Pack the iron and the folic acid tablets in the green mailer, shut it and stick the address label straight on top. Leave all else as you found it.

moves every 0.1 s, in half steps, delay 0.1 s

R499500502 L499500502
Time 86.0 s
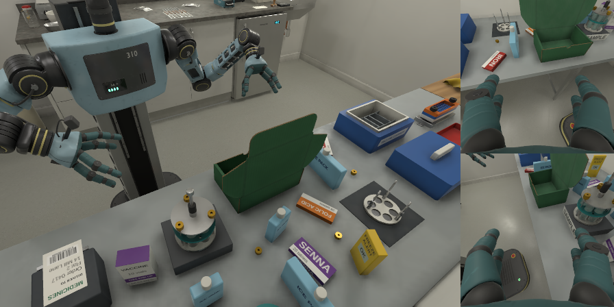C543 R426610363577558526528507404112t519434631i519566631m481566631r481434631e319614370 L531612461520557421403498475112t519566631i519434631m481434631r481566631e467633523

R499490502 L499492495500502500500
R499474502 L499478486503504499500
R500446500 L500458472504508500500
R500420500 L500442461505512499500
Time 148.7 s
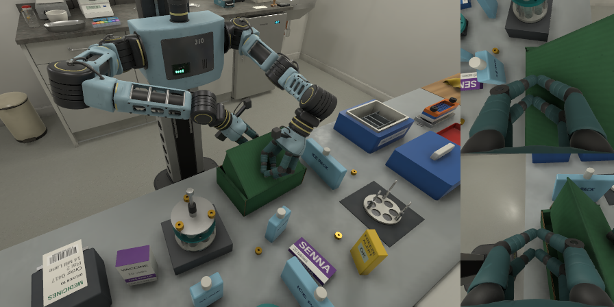C543 R517624402563571532545500411000t519494631i519507630m481503629r481490631e408569383 L528624366453584471448500586000t518506630i519493630m481487631r481499626e547593457

R493528512e498508499 L497512510
R493526512e498508499 L498512508
R493526512e498508499 L498512508
R493524512e498508499 L498512508
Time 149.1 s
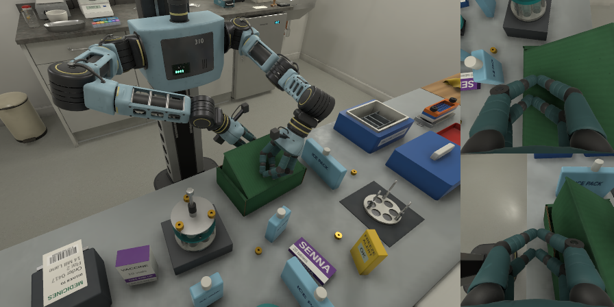C543 R516629404563571532546500411000t519494631i519507630m481504629r481491631e407571383 L528625367453584471448501586000t518506630i519493630m481487631r481498625e547595457

R495518509e503508499 L499512506i500503499
Re503506499
L500510504502498501500
hold
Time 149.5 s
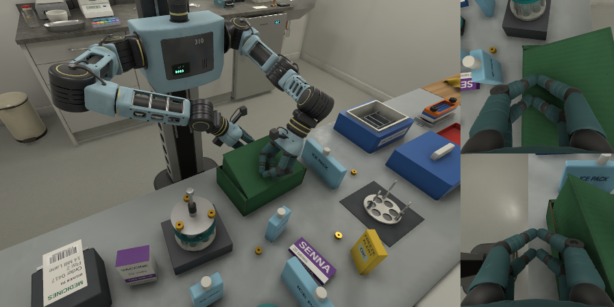C543 R515632405563571532546500411000t519494631i519507630m481505629r481491630e407571383 L528626367454584471448501586000t518506630i519493630m481487631r481498625e548595458

Lm500505499
Rm500498499
L499512506
Rr500504498 L499518506
Rr500504499 L500514507501498503500r500508504
L503500506500494504500
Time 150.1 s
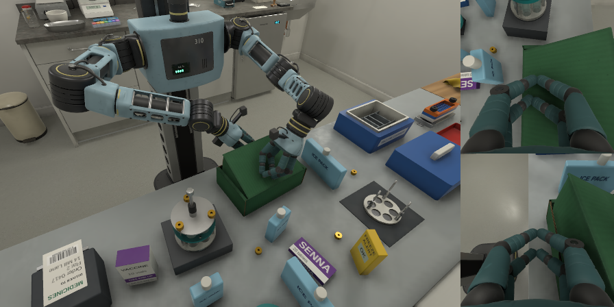C543 R515632405563571532546500411000t519494631i519507630m481505629r481492630e407571383 L528626367454584471448501585000t518506630i519493630m481487631r481498625e548596458

R498496508 L505484512498490511500
R489490519 L501468522494490515500e531514527
R474480525 L488456541488492521500r500506503
R455466518499504497500 L470454568483496525500
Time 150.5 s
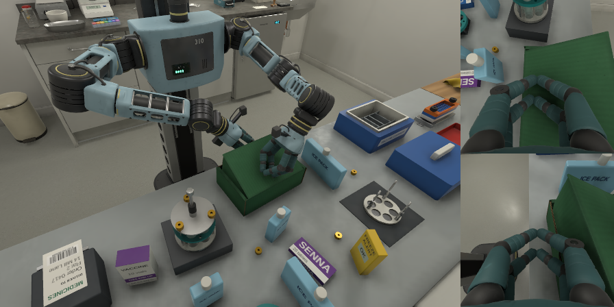C543 R515632406563571533546500411000t519494631i519507630m481505629r481492631e407571383 L528624368452581468445500583000t518506630i519493630m481489631r481503627e550598461

R434454499499508497500 L460466581484498528500i500504499m500503499r500499501
R417446476502510497500 L460484578485500526500t500502501i500499501m500499501r500505502
R408440456502512497500e389494529 L467508562489500519500m500499501r500504502
R404438447502514497500 L476534542m500500501r500503502
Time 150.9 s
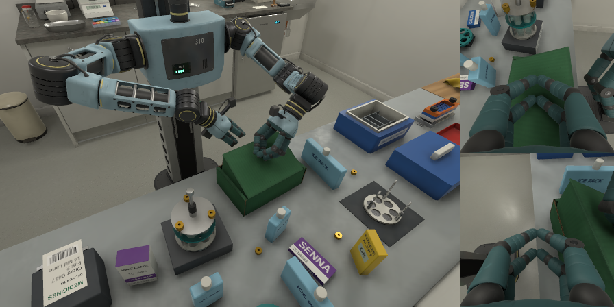C543 R505625406565570530542499409000t519494631i519507630m481506629r481492631e395568385 L523618379442571459442501582000t518506630i519493631m481491630r481505629e558607473

R404438447502514497500 L485548526t500499500i500501500m500502500
R409442450502514497500m500497499 L491548516m500503500r500502502
R419448456502510497500 L495540509t500502500i500498500m500499500r500502502
R437458466501508498500 L496534507t500499499i500503498m500503498r500502500
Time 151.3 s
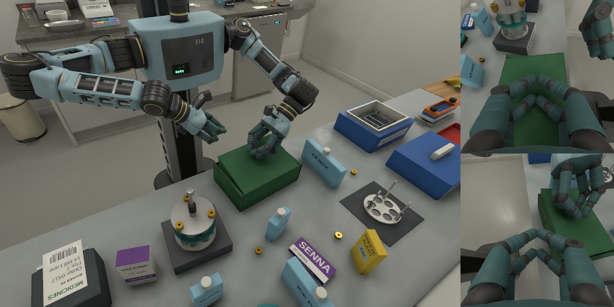C543 R490615397569568525535499406000t519494631i519507630m481506629r481492631e376568391 L519623385439567457443500582000t518507631i519492631m481491631r481505629e559613480

R457472478 L498524503t500493496i500512494m500512494r500493496
R478486490500504500500 L498516503t500486493i500521489m500521489r500484490
R493494496 Lt500486493i500521488m500522488r500481489
Lt500493497i500512494m500512494r500490495
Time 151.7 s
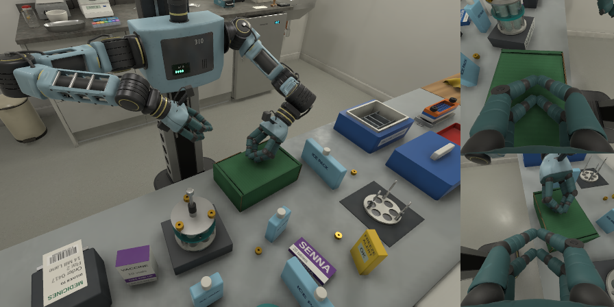C543 R481609391571567523531499405000t519494631i519507630m481505630r481492631e368571396 L519628385439567457443500582000t518506630i519495630m481493630r481505629e559615481

Lt501500500i500502499m500502499r500501500
Lt500501500i500500499m500501499r500502500
R497500501 L501500503m500501500
R489502491496500502500t500497499i500501499m500502500r500499499 L502488501i500501499
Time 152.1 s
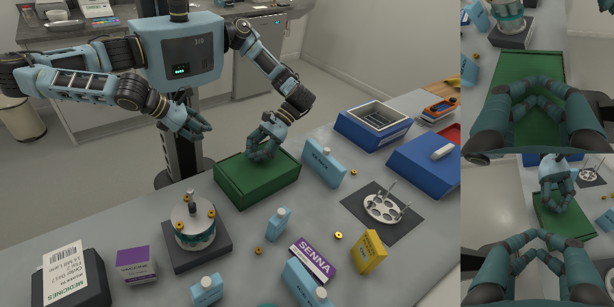C543 R481609391571567522530500405000t519494631i519507630m481505630r481492631e368571396 L519628385439567457443500582000t519507630i519494630m481493630r481506629e559615481

R472508480488502505500t500490500i500509500m500510501r500491500 L505470503m500501500
R451512460478504506500t500485501i500514501m500516502r500487501 L525452505t500503500i500497500m500497500r500503500
R429518443470506508500i500513501m500514501r500488501 L550444510499500502500t500510501i500490502m500491501r500510502
R413522431464508511500 L582454515t500514501i500485502m500487501r500514502
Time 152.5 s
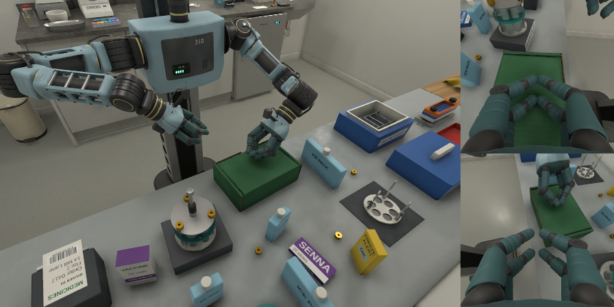C543 R477610388570569518530495405011t519485631i519513630m481513630r481486631e365572398 L520624385439567457443500582000t518508630i519493629m481492630r481507629e559614481

R408526424461508512500t500498500 L605468519498502503500m500488501
R404528422460508514500i500501500m500501500r500499500 L614482522498502503500m500493501
R402528421459508516500 L613486521498500503500t500501500i500497500m500497500r500503500
R402528421459510516500 L591490518498500503500
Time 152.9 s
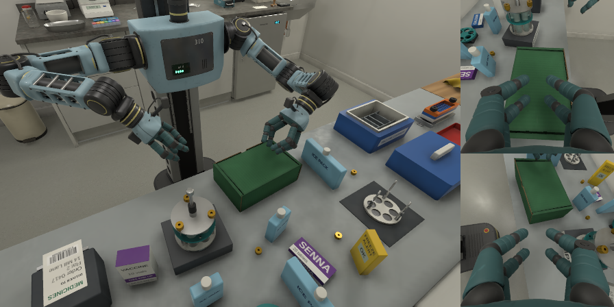C543 R463614375567575500526476407026t519479631i519521631m481521631r481479631e356576406 L535618388438565457443500582026t518521631i519480631m481480631r481520631e563610483

R402528421457510515500t500501500i500499500m500499500r500501500 L568492514
R402530421458510513500 L539496508i500501500
R401530420458508513500e474526550 Lt500499500m500501500r500499500
R401530420458510513500e477528544 Le503492502
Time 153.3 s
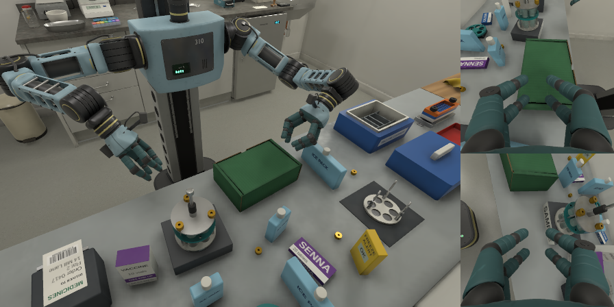C543 R447619360561576478524456413025t519479631i519520631m481521631r481479631e350580415 L548616391436564456443500582026t518521631i519479631m481479631r481521631e565607485

R402528418457510515500e481526542
R403528419457510515500e486522536
R402530421459510516500
R401530420458510513500
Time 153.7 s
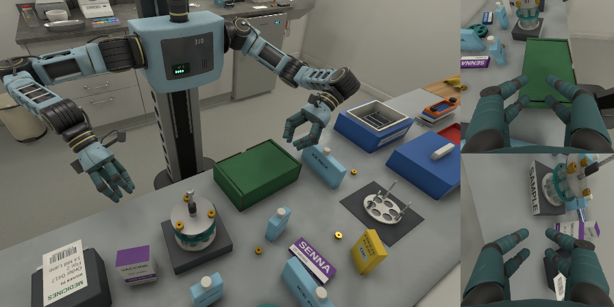C543 R430624346554572457523438425024t519480631i519520631m481520631r481480631e346585423 L549616391437564457443500582024t518520631i519480631m481480631r481520631e566606485

R401530420458508513500
R404528422458508513500
R410526428461508512500
R425522441468508512500
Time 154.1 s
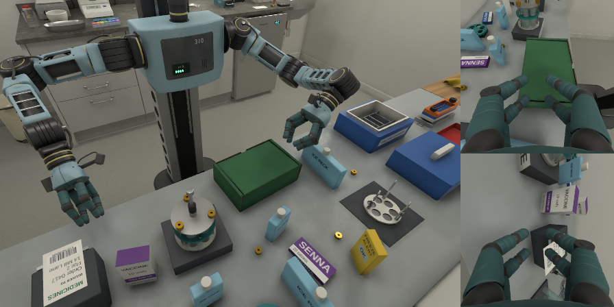C543 R414629331547563439525424440024t519480631i519520631m481520631r481480631e344586427 L549616391437564456443500582024t518520631i519480631m481480631r481520631e566606485

R444516457476506509500
R468508475485504505500e501492494
R485502489e500492496
Re500490496
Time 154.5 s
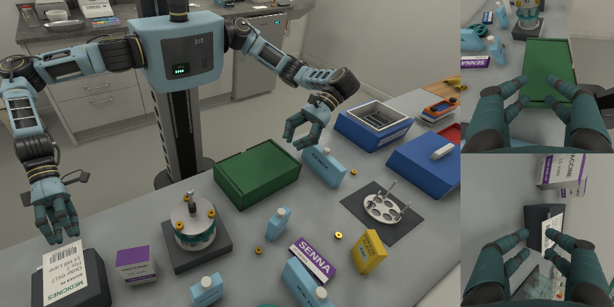C543 R404632322542555428527417452024t519480631i519520631m481520631r481480631e344585427 L549617391437564456443500582024t518520631i519480631m481480631r481520631e566606485

hold
hold
hold
hold
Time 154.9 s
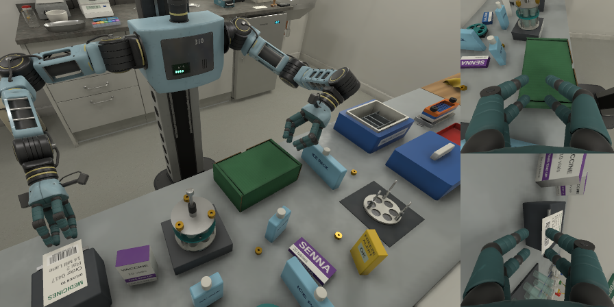C543 R403632321541555427527416452024t519480631i519520631m481520631r481480631e344584427 L549617391437564457443500582024t518520631i519480631m481480631r481520631e566606485

hold
hold
R501496503
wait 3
R506496490t500501500i500499500r500501500
R512496475t500504499i500494499m500494499r500507498
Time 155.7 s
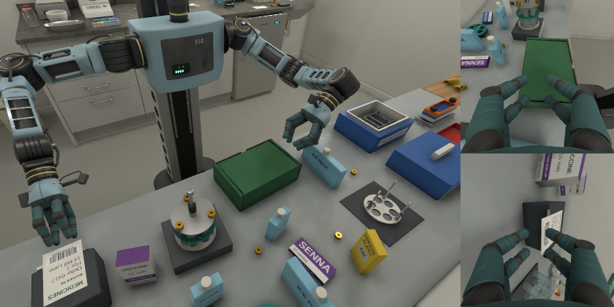C543 R403632321541555427527416452024t519480631i519520631m481520631r481480631e344584427 L549617391437564457443500582024t518520631i519480631m481480631r481520631e566606485

R516496463t500501500i500499500m500499500r500501500 L503500502
R519498463
R513498473
hold
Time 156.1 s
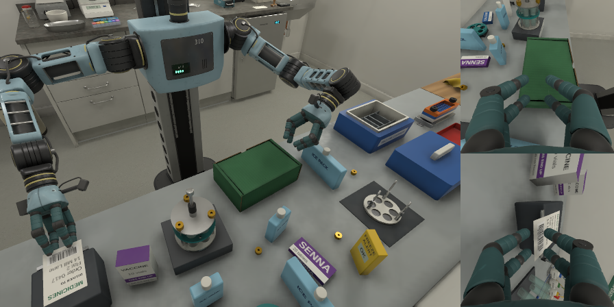C543 R406632315541555427527416452020t519481631i519518631m481518631r481482631e346583421 L549617391437564457443500582024t518520631i519480631m481480631r481520631e566606485

hold
Rt500505500i500496500m500496500r500505500
R501498503
Rt500505500i500496500m500496500r500505500 L499498502
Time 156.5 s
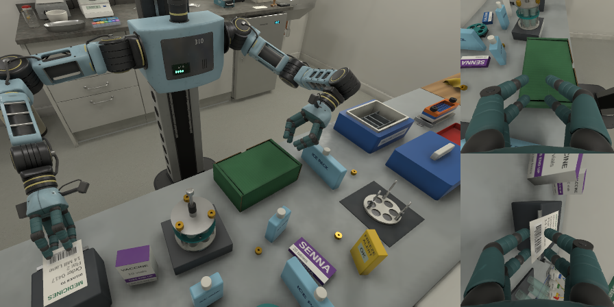C543 R407632314541555427527416452018t519483631i519517631m481518631r481483631e347582419 L549617391437564456443500582024t518520631i519480631m481480631r481520631e566606485

Rt500505500i500496500m500496500r500505500
Rt500505500i500496500m500496500r500505500
Rt500505500i500496500m500496500r500505500
Rt500505500i500496500m500496500r500505500
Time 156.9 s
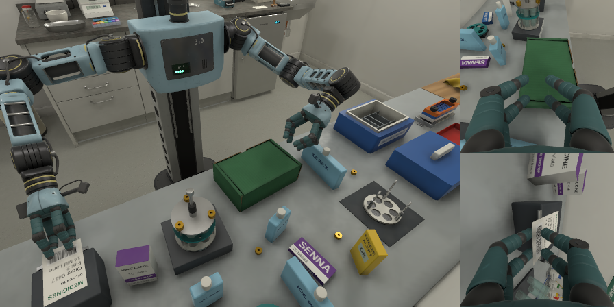C543 R407632314541555427527416452007t519489631i519513631m481513631r481489631e347582419 L549616391437564457443500582024t518520631i519480631m481480631r481520631e566606485

Rt500505500i500496500m500496500r500505500
Rt500504500i500496500m500496500r500505500
Rt500503500i500496500m500496500
Rt500502499i500498499m500498499r500502499
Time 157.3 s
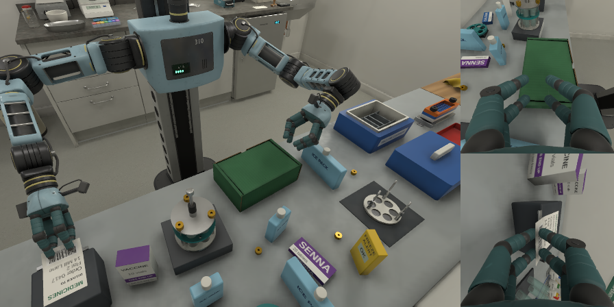C543 R407632314541555427527416452000t519494632i519510631m481510631r481494631e347582419 L549616391437564457443500582024t518520631i519480631m481480631r481520631e566606485

Rt500505498i500493497m500494497r500507497 L501500503
Rt500508496i500489495m500489495r500511494
Rt500508496i500487494m500487494r500513494
Rr500512494
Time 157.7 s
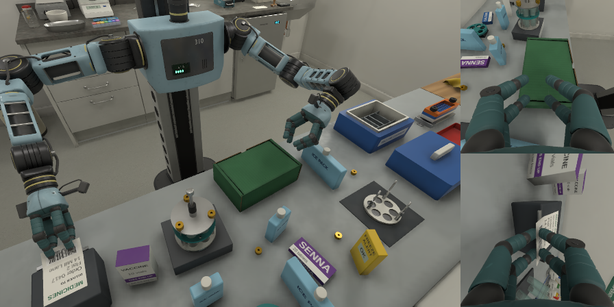C543 R407632314541555427527416453000t519495631i519509631m481509631r481495631e347582419 L549617391437564457443500582024t518520631i519480631m481480631r481520631e566606485

hold
hold
R504482498
R507466492
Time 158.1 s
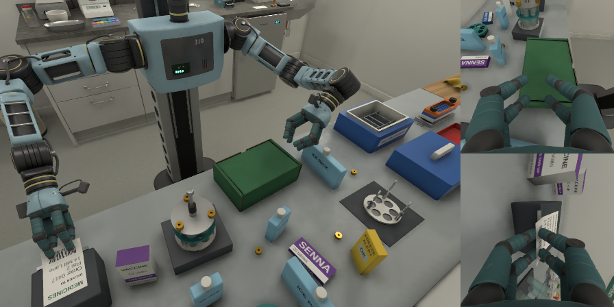C543 R407632314541555427527416453000t519496631i519508631m481508630r481496631e347582419 L549617391437564457443500582024t518520631i519480631m481480631r481520631e566606485

R511448485
R512440484
R513434482
R511432481
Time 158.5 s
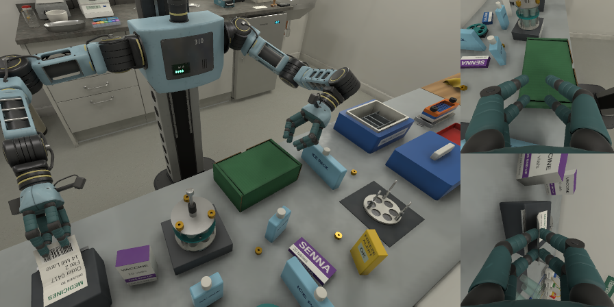C543 R408624312541555427527416452000t519496630i519508631m481508630r481496630e348582418 L549616391437564456443500582024t518520631i519480631m481480631r481520631e566606485

R510428487
R506422494
R501414505
R503412523
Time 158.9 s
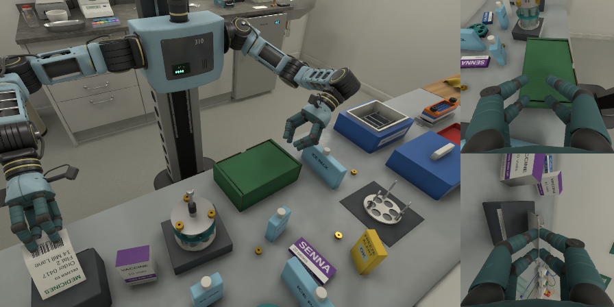C543 R410612309541555427527416452000t519496630i519508631m481508630r481496630e349581416 L549617391437564457443500582024t518520631i519480631m481480631r481520631e566606485

R529420546
R557432570e495506513
R583446584e498506508
R594452589498498499500e501502498
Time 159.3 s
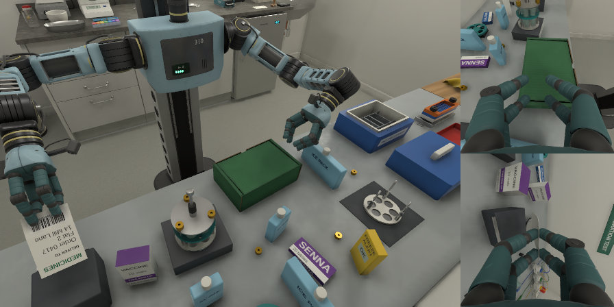C543 R415599317541555427527416452000t519496630i519508631m481508630r481496630e348581418 L549617391437564457443500582024t518520631i519480631m481480631r481520631e566606485

R598454591e506494490
R598456591500496500500e511490481
R598456591
R600458592
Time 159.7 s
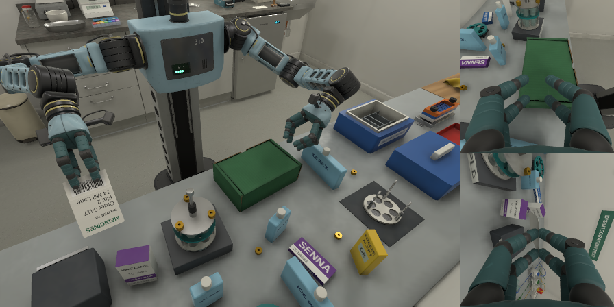C543 R430592332542554427527416453000t519496630i519508631m481508630r481496630e348581418 L549617391437564457443500582024t518520631i519480631m481480631r481520631e566606485

R602462591500496500500
R603468589
R608476585
R610484582e560450431
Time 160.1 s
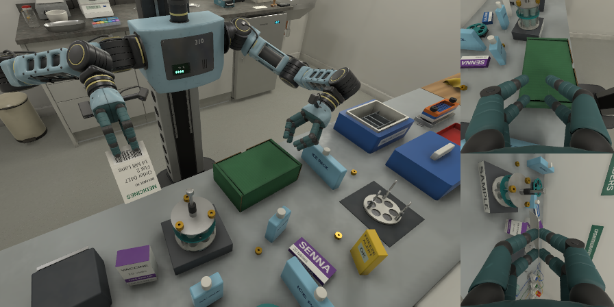C543 R447586347543555428528416453000t519496630i519508631m481508630r481496630e352576411 L549617391437564457443500582024t518520631i519480631m481480631r481520631e566606485

R614496579e577444426
R616504576500496500500e589442429
R617516569e603448430
R618524563e614452434
